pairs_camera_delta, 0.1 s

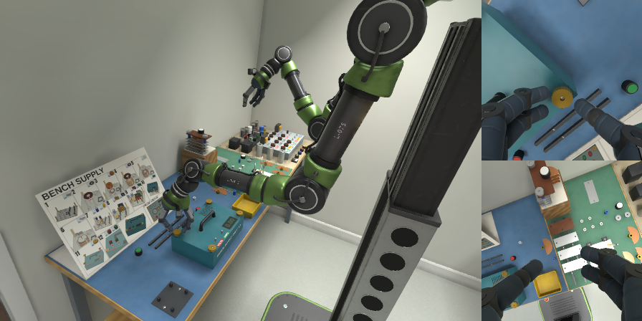R 39 -257 1186, -40 70 59, 64 -24 73, 42, tips 0 -30 145, 12 29 147, -12 29 146. L -220 231 916, -8 88 46, -97 3 -23, 28, tips 0 23 145, 12 -22 147, -12 -22 146. Base. Camera 1556, 9 -88 -46

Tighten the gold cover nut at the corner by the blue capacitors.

R: position x=+0 y=+0 z=+0 rotation rx=+0.0 ry=+0.0 rz=-0.1 grip=-1 thumb thumb_x=+0 thumb_y=+0 thumb_z=+0 index index_x=+0 index_y=+0 index_z=+0 middle middle_x=+0 middle_y=+0 middle_z=+0 | L: position x=-1 y=-1 z=-1 rotation rx=+2.9 ry=-32.0 rz=-16.2 grip=-1 thumb thumb_x=+0 thumb_y=+0 thumb_z=+0 index index_x=+0 index_y=+0 index_z=+0 middle middle_x=+0 middle_y=+0 middle_z=+0 | base forward=+0 left=+0 turn_left=+0.0
